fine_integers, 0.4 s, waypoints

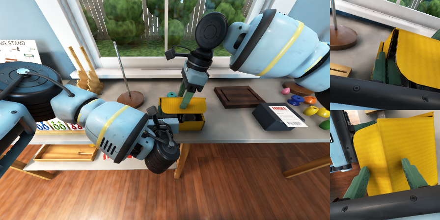R 536 -62 161, -6 24 -97, 100 2 -6, 61. L 545 16 101, 98 4 -20, 5 -100 4, 2. Base. Head 0 46. Camera 227 0 421, 70 0 -72, 0 -100 0
53584,-6229,16080,-20525,-20783,-1956,6145,54520,1556,10127,-24344,-944,-19829,221,0,0,0,6,7987

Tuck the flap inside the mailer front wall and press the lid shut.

53623,-6282,16054,-20572,-20761,-2004,6146,54518,1547,10112,-24300,-1036,-19791,1621,-7,-1,0,3,7986
